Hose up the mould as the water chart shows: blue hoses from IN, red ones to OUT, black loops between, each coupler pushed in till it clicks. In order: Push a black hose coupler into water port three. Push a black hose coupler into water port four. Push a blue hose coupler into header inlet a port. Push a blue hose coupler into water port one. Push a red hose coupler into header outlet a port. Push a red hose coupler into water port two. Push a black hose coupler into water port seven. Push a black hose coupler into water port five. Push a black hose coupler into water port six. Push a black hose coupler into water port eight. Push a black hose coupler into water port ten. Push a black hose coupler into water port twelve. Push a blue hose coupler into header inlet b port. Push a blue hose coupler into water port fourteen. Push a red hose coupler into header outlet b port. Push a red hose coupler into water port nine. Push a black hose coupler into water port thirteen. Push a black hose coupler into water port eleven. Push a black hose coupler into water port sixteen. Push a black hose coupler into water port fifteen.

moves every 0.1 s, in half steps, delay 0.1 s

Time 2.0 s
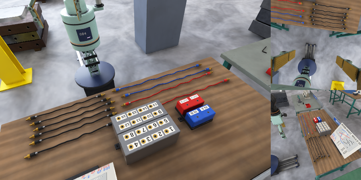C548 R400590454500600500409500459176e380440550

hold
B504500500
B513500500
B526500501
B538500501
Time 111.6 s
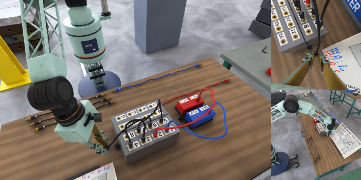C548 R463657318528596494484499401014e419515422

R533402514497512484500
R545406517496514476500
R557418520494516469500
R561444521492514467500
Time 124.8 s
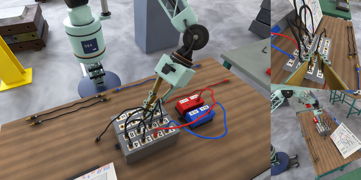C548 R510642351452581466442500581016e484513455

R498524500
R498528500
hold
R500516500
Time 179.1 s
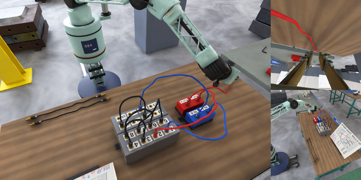C548 R640664429565558550440499580030e508558456

hold
hold
hold
hold
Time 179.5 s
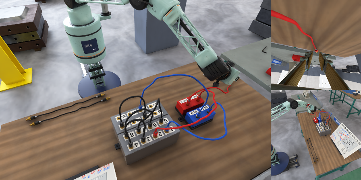C548 R640664428566558549441500580030e508558456

hold
R506502504
R511506509500498500500
R523512516500496500500
R528518522500496500500
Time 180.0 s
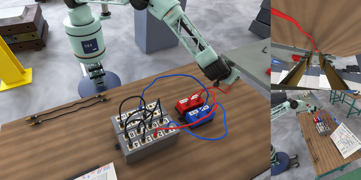C548 R642665430565558549440500580030e509561457

R532522524
R528526522500498498500
R523524516
R515520511
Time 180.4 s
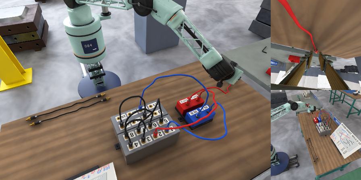C548 R648670435563558551437499578030e513570460

R510512507
R506508504
hold
hold
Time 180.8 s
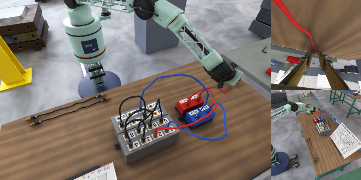C548 R650672436564558551438500578030e514572460

hold
R500500498500500500470
hold
R500502500
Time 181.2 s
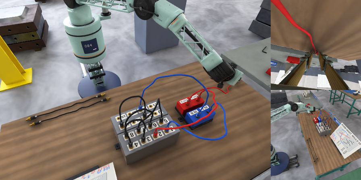C548 R650672436564557551438500578027e514572460

hold
hold
hold
hold
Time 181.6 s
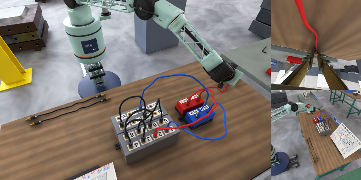C548 R650672436564557551438500578016e514572460

hold
R494494502
R484484501498498502500
R462472499494494506500
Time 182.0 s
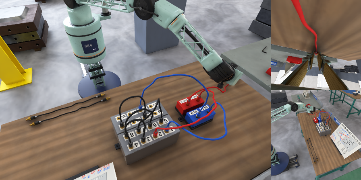C548 R649672436564557551438500578016e513569460

R436464497489488513500
R406464497484480521500
R386466496480472527500
R374468495476468528500
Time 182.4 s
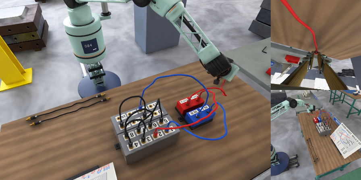C548 R633665435556566550432503573016e508548460

R370470494472466530500
R368472492468466530500
R368474492468466530500
R366472490466470528500
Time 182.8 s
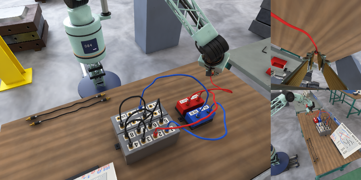C548 R606660434535583543418505556016e500524464

R366472490464474525500
R369470488464482525500
R371470486462488525500
R371468486462494525500
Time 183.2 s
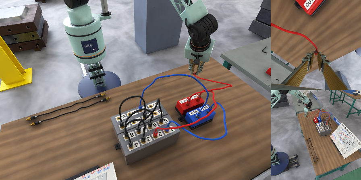C548 R577654431519595525410506543016e490499474

R371468484460496523500
R375470477460496521500
R384470465462494521500
R402468445464490519500
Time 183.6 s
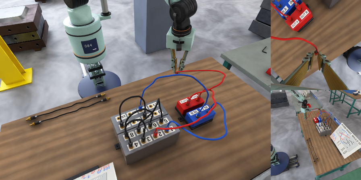C548 R549648427508600498408508538016e479479484

R422468422467484518500
R435470399467480516500
R449470382467478514500
R453468376467476510500
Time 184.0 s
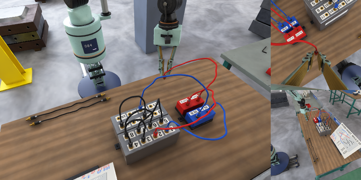C548 R533642409501597477403507524016e472474484

R455468378466476505500
R456470388466476503500
R461472399470478502500
R467474407474482502500
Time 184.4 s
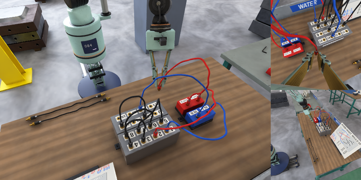C548 R523636385504590458400507505016e465472479

R470478418476484500500
R480486424478486498500
R487492427482488499500
R497504436488492499500
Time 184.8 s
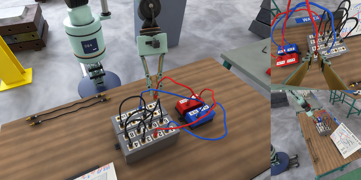C548 R517632368510584446401507492016e460473473

R504516448492496499500
R507518464
R505514480
R505506492
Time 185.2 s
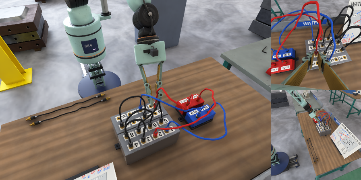C548 R517636359512582443401506489016e461478468

hold
hold
hold
hold
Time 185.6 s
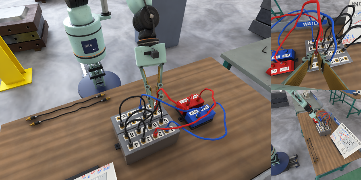C548 R518636358512581443401506489016e461478468

R500506498502500502500
R500512498504502502500
R500516500
R500514502
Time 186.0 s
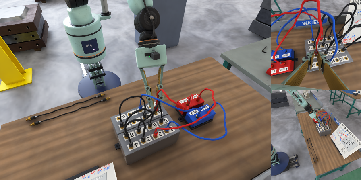C548 R518639358510582444401506490016e462480467

R500512500
R500514500
R500516500
R500518500
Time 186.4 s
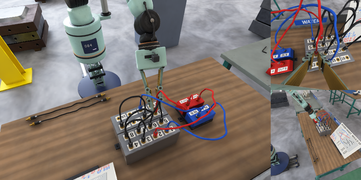C548 R517641358511582444401506490016e463481466

R500522500
R500522500
R500524502
R500528502
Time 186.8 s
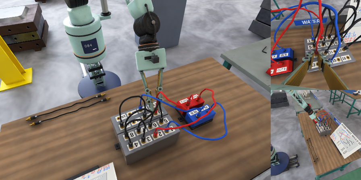C548 R518642358511581442401506490016e464482466

R500528502
R500524500
R500512500
R500498500
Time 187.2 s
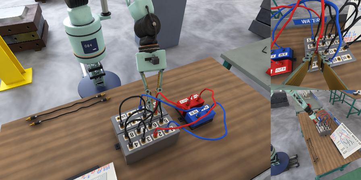C548 R517644358510581443401505490014e464483465

R500496500
hold
hold
R502492500498500502500
